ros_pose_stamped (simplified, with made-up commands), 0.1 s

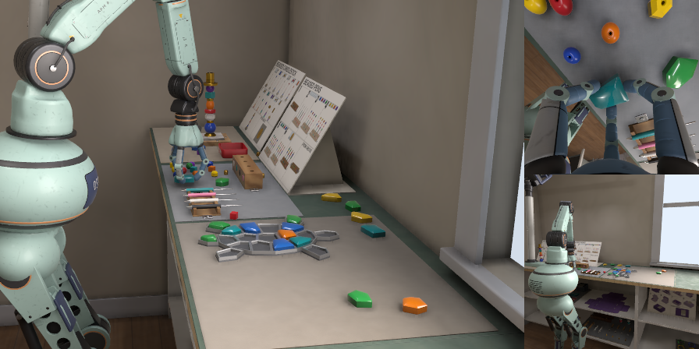R 327 168 826, 0 0 -100, 61 -79 0, 39, tips 0 -28 146, 23 14 146, -25 14 146. Base. Camera 277 -1790 1362, 13 96 -26, 99 -13 2
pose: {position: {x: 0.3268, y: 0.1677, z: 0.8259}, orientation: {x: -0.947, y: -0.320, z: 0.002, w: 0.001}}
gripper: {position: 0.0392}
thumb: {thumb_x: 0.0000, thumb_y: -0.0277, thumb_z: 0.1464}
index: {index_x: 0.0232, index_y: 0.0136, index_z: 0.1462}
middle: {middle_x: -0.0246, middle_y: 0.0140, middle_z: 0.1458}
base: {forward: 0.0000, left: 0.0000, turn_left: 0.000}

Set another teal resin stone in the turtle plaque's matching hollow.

pose: {position: {x: 0.3269, y: 0.1677, z: 0.8408}, orientation: {x: -0.947, y: -0.321, z: 0.002, w: 0.001}}
gripper: {position: 0.0247}
thumb: {thumb_x: 0.0000, thumb_y: -0.0211, thumb_z: 0.1445}
index: {index_x: 0.0148, index_y: 0.0089, index_z: 0.1433}
middle: {middle_x: -0.0176, middle_y: 0.0097, middle_z: 0.1431}
base: {forward: -0.0002, left: 0.0000, turn_left: 0.000}
